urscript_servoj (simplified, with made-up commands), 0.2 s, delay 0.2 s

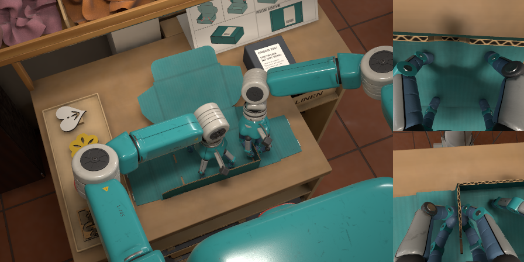R joints 82 30 -90 84 113 -74 21, 383 -62 27, -40 11 -91, 70 68 -23, 2, tips 0 -9 118, 6 0 122, 0 6 123, -10 0 120. L joints 77 28 -83 95 -101 77 -140, 412 50 14, 1 -1 -100, -74 68 -1, 100, tips 0 58 123, 56 0 122, 0 -55 123, -61 0 123. Torso joints 469. Base. Camera -56 225 1168, 43 -13 -89, -33 -94 -2
right: servoj([1.4266, 0.5283, -1.5739, 1.4619, 1.9710, -1.2950, 0.3607])
right: rq_move(252)
right: set_thumb([0.000, -0.009, 0.118])
right: set_index([0.006, 0.000, 0.122])
right: set_middle([0.000, 0.006, 0.123])
right: set_ring([-0.010, 0.000, 0.120])
left: servoj([1.3492, 0.4905, -1.4554, 1.6544, -1.7657, 1.3498, -2.4420])
left: rq_move(53)
left: set_thumb([0.000, 0.058, 0.123])
left: set_index([0.056, 0.000, 0.122])
left: set_middle([0.000, -0.055, 0.123])
left: set_ring([-0.061, 0.000, 0.123])
set_torso([0.469])
set_base([0.000, 0.000, 0.0000])

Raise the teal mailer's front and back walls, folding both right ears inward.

right: servoj([1.4598, 0.5654, -1.5889, 1.5724, 1.8993, -1.2364, 0.4474])
right: rq_move(255)
right: set_thumb([0.000, -0.010, 0.118])
right: set_index([0.007, 0.000, 0.122])
right: set_middle([0.000, 0.007, 0.123])
right: set_ring([-0.011, 0.000, 0.120])
left: servoj([1.3282, 0.4870, -1.4717, 1.6502, -1.7815, 1.3302, -2.4486])
left: rq_move(52)
left: set_thumb([0.000, 0.057, 0.123])
left: set_index([0.057, 0.000, 0.123])
left: set_middle([0.000, -0.057, 0.123])
left: set_ring([-0.057, 0.000, 0.124])
set_torso([0.468])
